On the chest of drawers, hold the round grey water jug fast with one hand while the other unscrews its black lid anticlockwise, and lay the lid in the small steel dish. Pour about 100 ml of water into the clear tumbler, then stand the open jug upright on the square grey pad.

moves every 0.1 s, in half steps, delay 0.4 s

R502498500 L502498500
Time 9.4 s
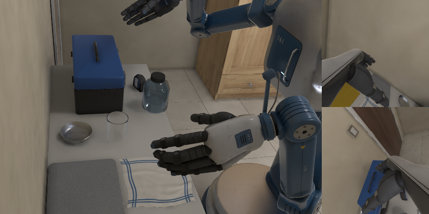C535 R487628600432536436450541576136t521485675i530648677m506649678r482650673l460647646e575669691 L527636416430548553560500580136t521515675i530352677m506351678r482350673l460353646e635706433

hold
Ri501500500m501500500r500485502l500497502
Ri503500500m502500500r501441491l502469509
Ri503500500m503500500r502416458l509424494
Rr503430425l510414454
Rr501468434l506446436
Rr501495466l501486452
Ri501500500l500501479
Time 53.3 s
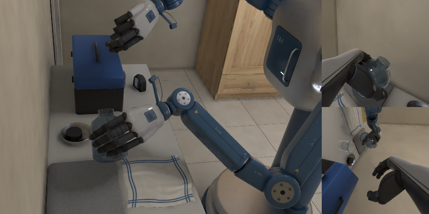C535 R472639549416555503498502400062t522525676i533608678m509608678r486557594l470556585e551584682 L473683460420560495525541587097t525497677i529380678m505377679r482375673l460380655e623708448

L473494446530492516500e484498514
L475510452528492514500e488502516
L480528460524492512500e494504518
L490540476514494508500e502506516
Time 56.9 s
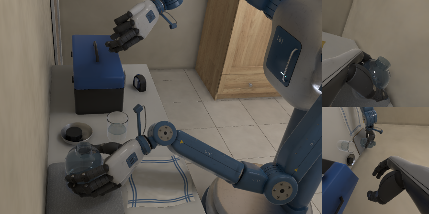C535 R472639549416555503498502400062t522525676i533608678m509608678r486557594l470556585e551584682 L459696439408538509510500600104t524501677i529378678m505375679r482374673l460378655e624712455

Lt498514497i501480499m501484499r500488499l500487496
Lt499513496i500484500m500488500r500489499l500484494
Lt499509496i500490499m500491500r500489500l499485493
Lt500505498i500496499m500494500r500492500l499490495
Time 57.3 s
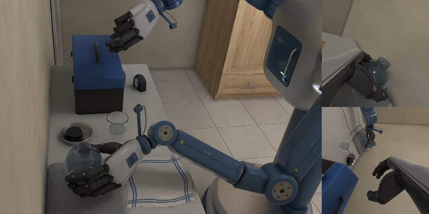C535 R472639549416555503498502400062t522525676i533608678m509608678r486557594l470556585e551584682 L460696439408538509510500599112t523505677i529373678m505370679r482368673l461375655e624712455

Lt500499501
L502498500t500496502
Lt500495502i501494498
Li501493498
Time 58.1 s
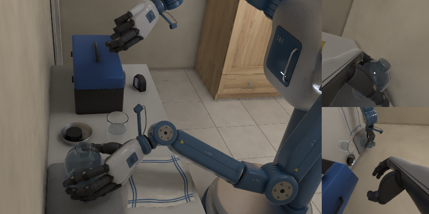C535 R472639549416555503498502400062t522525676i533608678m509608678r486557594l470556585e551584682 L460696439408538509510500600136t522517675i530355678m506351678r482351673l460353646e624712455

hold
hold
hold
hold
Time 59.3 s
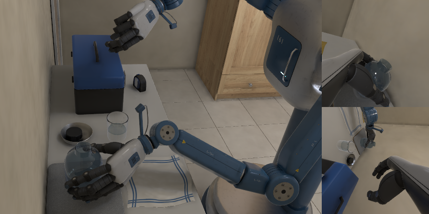C535 R472639549416555503498502400062t522525676i533608678m509608678r486557594l470556585e551584682 L463695438408539509510500600136t522516675i530351677m506351678r482351673l460353646e627713454

L566448495500502494500
L562434493498502490500
L556424493498502486500e490482464
L548420495498502486500e474474464
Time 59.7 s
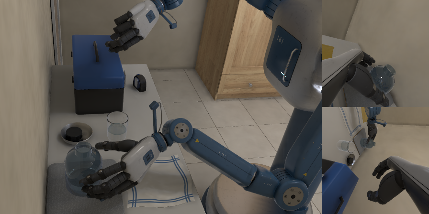C535 R472639549416555503498502400062t522525676i533608678m509608678r486557594l470556585e551584682 L475689437408539509509500600136t522516675i530351677m506351678r482351673l460353646e635714450

L540428498498502486500e468474468
L532442498498502488500e468476476
L522458498500502492500e474480484
L514472498500500494500
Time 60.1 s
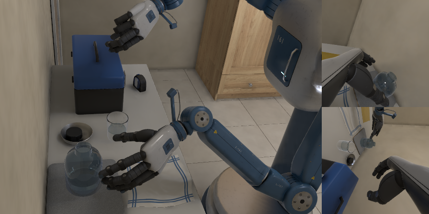C535 R472639549416555503498502400062t522525676i533608678m509608678r486557594l470556585e551584682 L488675436411546508510500600136t521516675i530351677m506351678r482351673l460353646e635711443

L508484500
hold
hold
hold
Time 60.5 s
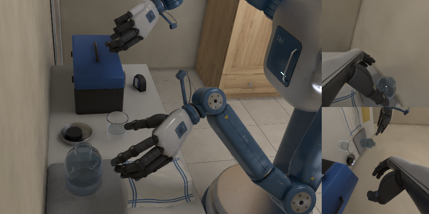C535 R472639549416555503498502400062t522525676i533608678m509608678r486557594l470556585e551584682 L494665435415552508510500600136t521516675i530351677m506351678r482351673l460353646e631708440

hold
hold
hold
hold
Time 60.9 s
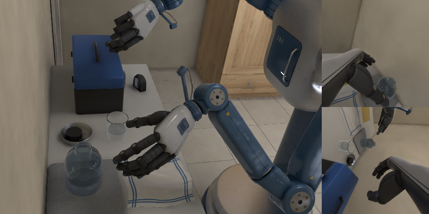C535 R472639549416555503498502400062t522525676i533608678m509608678r486557594l470556585e551584682 L494664435415553508510500600136t521516675i530351677m506351678r482351673l460353646e630708440

hold
hold
hold
hold
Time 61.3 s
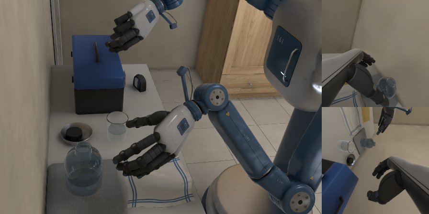C535 R472639549416555503498502400062t522525676i533608678m509608678r486557594l470556585e551584682 L494664435415553508510500600136t521516675i530351677m506351678r482351673l460353646e630708440

hold
hold
hold
hold
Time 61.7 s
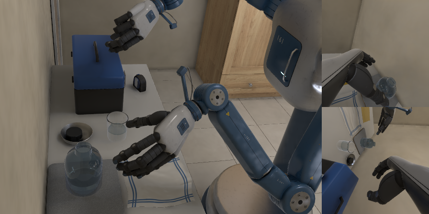C535 R472639549416555503498502400062t522525676i533608678m509608678r486557594l470556585e551584682 L494664435415553508510500600136t521516675i530351677m506351678r482351673l460353646e630708440

hold
hold
hold
hold
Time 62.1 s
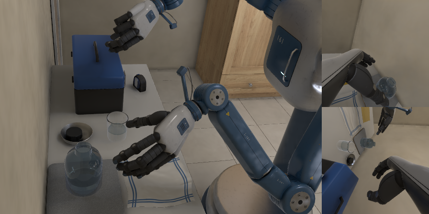C535 R472639549416555503498502400062t522525676i533608678m509608678r486557594l470556585e551584682 L494664435415553508510500600136t521516675i530351677m506351678r482351673l460353646e630708440

done
